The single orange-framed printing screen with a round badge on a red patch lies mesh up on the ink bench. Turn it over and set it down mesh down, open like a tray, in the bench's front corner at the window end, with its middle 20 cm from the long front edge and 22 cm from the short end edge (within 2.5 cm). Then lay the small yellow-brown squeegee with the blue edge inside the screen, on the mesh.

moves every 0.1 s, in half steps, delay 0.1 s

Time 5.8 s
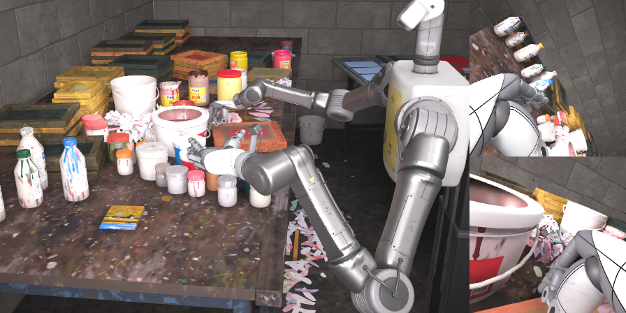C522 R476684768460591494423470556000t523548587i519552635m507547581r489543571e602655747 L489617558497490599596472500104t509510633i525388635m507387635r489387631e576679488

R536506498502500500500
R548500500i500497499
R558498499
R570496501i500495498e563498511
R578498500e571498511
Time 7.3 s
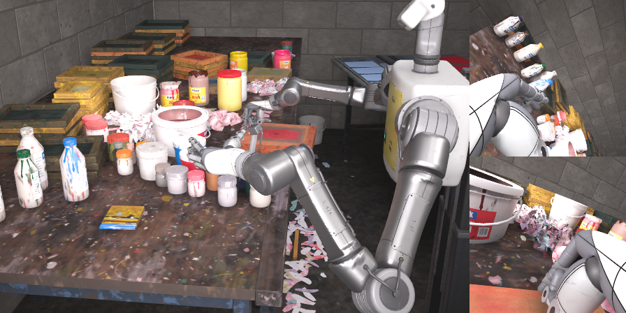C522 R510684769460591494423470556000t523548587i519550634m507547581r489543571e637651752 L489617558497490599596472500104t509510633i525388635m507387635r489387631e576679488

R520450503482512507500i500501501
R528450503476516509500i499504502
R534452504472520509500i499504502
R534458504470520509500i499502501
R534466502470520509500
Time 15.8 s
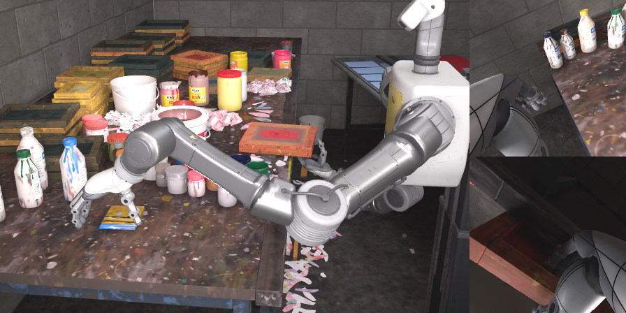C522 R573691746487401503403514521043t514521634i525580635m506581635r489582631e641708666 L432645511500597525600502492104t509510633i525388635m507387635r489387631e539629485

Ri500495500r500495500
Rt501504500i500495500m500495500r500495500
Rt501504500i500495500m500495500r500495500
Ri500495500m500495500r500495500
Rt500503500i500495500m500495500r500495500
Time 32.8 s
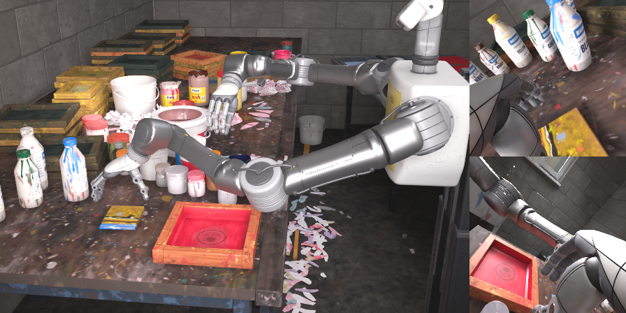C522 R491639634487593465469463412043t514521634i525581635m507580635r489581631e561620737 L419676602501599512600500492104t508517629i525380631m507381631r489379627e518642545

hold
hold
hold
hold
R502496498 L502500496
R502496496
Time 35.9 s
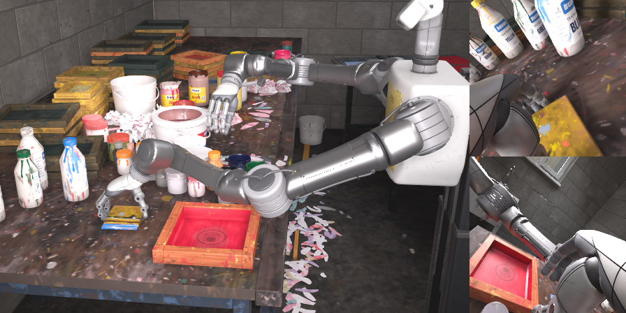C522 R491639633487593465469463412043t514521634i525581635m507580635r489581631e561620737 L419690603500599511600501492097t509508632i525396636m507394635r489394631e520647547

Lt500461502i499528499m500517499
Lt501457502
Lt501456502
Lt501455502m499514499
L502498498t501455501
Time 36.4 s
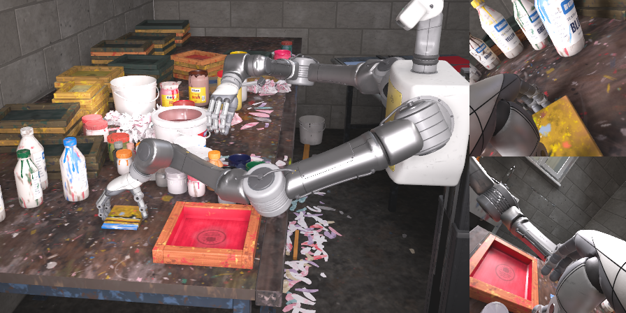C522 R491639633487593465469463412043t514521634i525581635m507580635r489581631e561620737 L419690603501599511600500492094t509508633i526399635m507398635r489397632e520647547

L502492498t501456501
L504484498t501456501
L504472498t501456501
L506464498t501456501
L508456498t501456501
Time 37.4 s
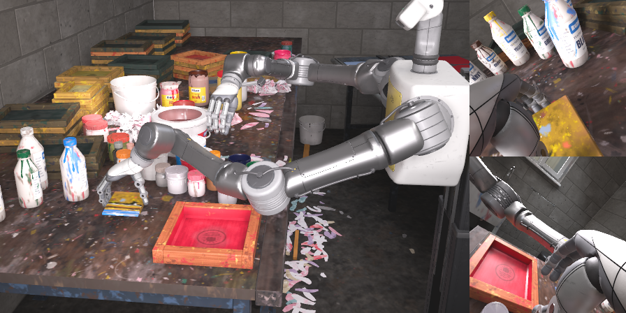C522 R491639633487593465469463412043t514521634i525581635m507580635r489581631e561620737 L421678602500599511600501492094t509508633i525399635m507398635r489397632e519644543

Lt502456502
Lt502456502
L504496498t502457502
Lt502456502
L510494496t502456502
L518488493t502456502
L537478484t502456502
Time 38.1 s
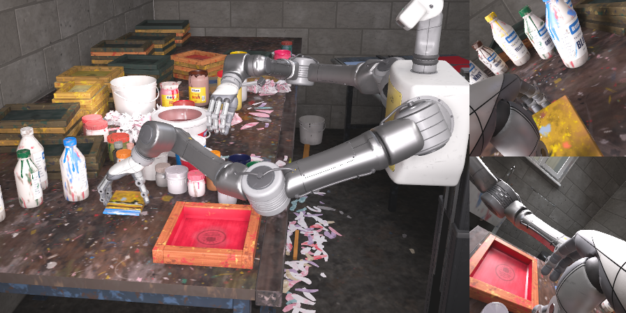C522 R491639633487593465469463412043t514521634i525581635m507580635r489581631e561620737 L422677602500599511600501492094t509509633i525399635m507398635r489397632e519645541

L561466473t502456502e513516443
L584460462t502456502e520520425
L598458457500502500500t502456502e526522421
L604464455500504498500t502457502e530522422
L606472455t502457502
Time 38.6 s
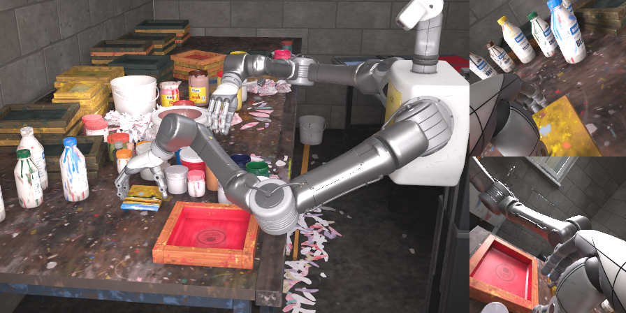C522 R491639633487593465469463412043t514521634i525581635m507580635r489581631e561620737 L438670595499599511600502492094t509509633i525399635m507398635r489397632e524649527

L608480455500504496500t502457502
L610488455t502456502
L610500455500504498500t502456502
L608514455500504498500t502457502
L596534459t502457502
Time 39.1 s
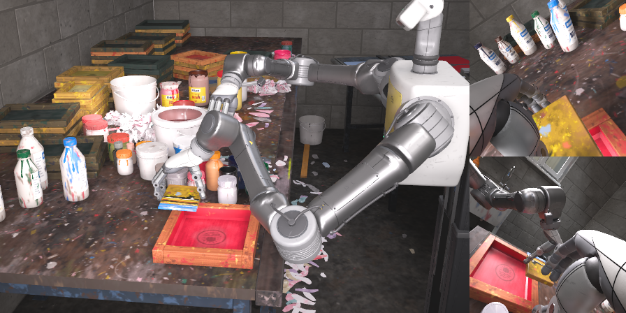C522 R491639633487593465469463412043t514521634i525581635m507580635r489581631e561620737 L468666582499599512599503489094t509509633i525399635m507398635r489397632e538659505

L575554468t502457502e554532453
L549564480t502457502i498526499e546530468
L529560489t502457502
L516550493t502457502
L510542498t502457502
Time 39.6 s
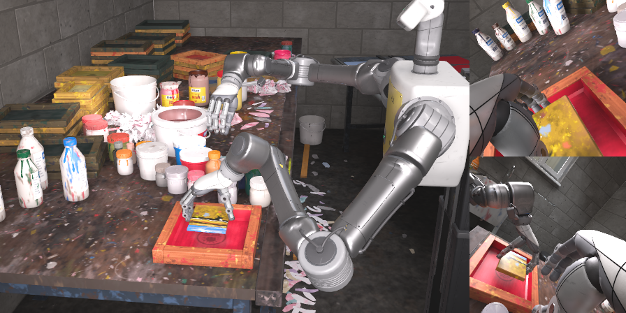C522 R491639633487593465469463412043t514521634i525581635m507580635r489581631e561620737 L482680576500599512599501488094t509509633i525399635m507398635r489397632e550667497

L506532498t502457502
L504526500t502457502
L502520500t501457502r501503500
L504518500t501457502
L502510500t501457502
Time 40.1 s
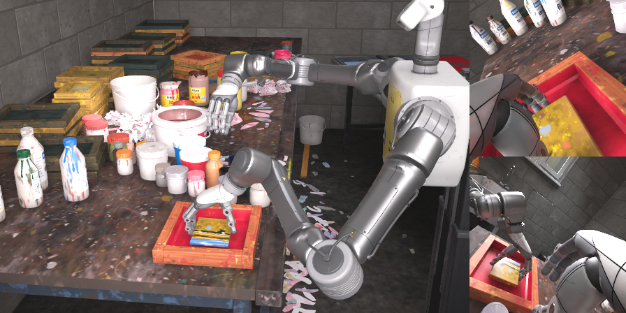C522 R491639633487593466469463412043t514521634i525581635m507580635r489581631e561620737 L483688576500599512599501488094t509509633i525399635m507398635r489397632e553670496

L502502500t501458502
Lt501458502
Lt501458502m500513500
Lt501458502i498527499
L502502500t500479503i499513501m500507500r500502500
Lt500499500i499500500m499500500r499500500
Lt500501500i500499500m500499500r500499500
Li500499500m500499500
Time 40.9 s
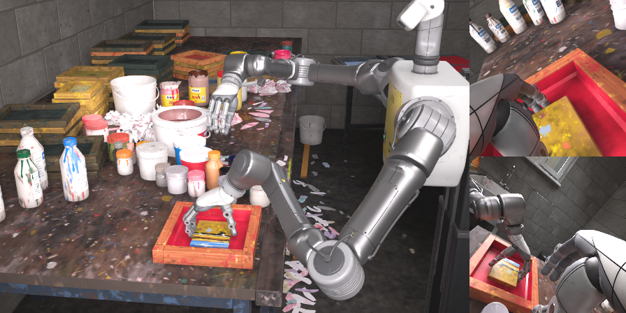C522 R491639633487593465469463412043t514521634i525581635m507580635r489581631e561620737 L483689576501599511599500488096t509510633i525398635m507398635r489397632e553670497

Lt500500499i500499500m500499500r501498500
Li500499500m500498500r500498500
Lt500505497i500495500m500494500r500494500
Lt499509495i500491500m500488500r500489498
Lt499507496i500489498m500484498r500490498
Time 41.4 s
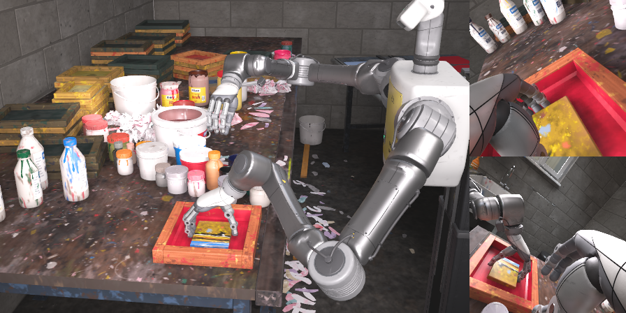C522 R491639633487593465469463412043t514521634i525581635m507580635r489581631e561620737 L483689576500599512599501488101t509512631i525395635m507395635r489394632e553670497

Lt500502498m500487497
L502492500t500499501m500496499r499498499
L502480498t500498501m500502500
L502466498t500497502m500505501
L500454496t500497502
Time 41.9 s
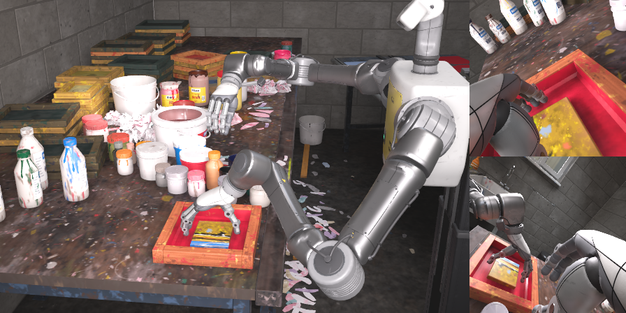C522 R491639633487593465469463412043t514521634i525581635m507580635r489581631e561620737 L483688576500599512599501488104t508518629i525384633m507381633r489384629e553670496

L498438492t500497502
L493422484t500497502
L487410473
L480402461
L476404451
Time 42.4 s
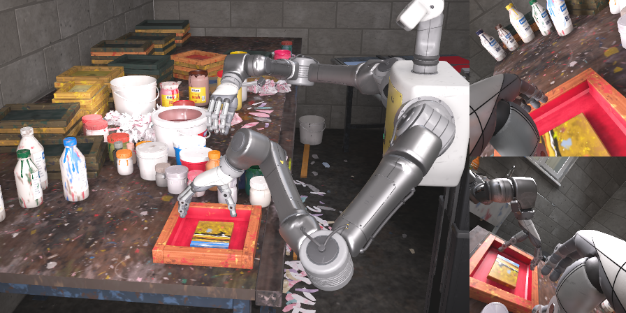C522 R491639633487593465469463412043t514521634i525581635m507580635r489581631e561620737 L481671573500599512599501489104t508514631i525384633m507384634r488384629e547662495

L473416445
L478436451
L484458465e495464482
L491478480
hold
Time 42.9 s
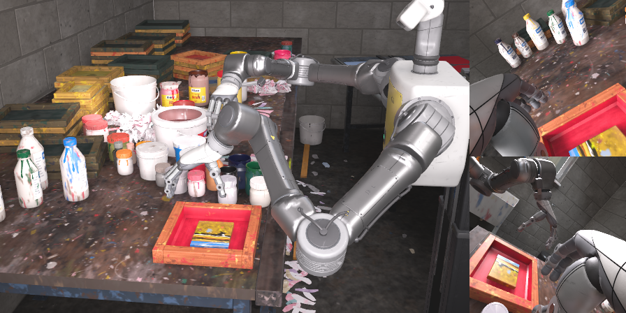C522 R491639633487593466469463412043t514521634i525581635m507580635r489581631e561620737 L475652560501599512599501488104t508513632i525384633m507384634r488384629e543648488

hold
hold
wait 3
L502500502
hold
hold
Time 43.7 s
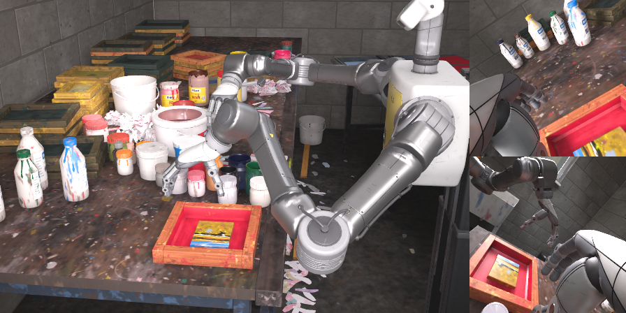C522 R491639633487593466469463412043t514521634i525581635m507580635r489581631e561620737 L474652560500599512599501488104t508513632i525384633m507384634r488384629e543648488

hold
hold
hold
hold
hold
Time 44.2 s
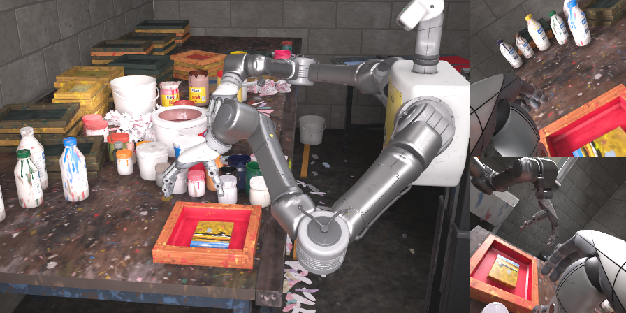C522 R491639633487593466469463412043t514521634i525581635m507580635r489581631e561620737 L474652560500599512599501488104t508513632i525384633m507384634r488384629e543648488

hold
hold
hold
hold
hold
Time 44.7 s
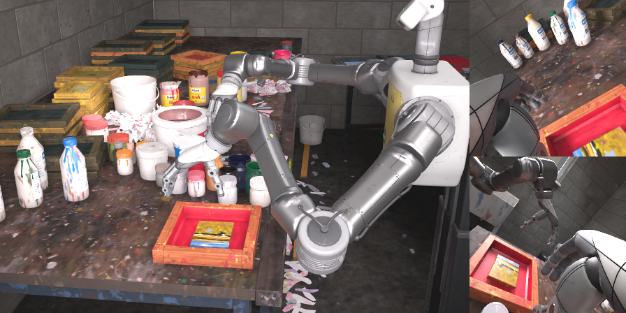C522 R491639633487593466469463412043t514521634i525581635m507580635r489581631e561620737 L474652560500599512599501488104t508513632i525384633m507384634r488384629e543648488

done
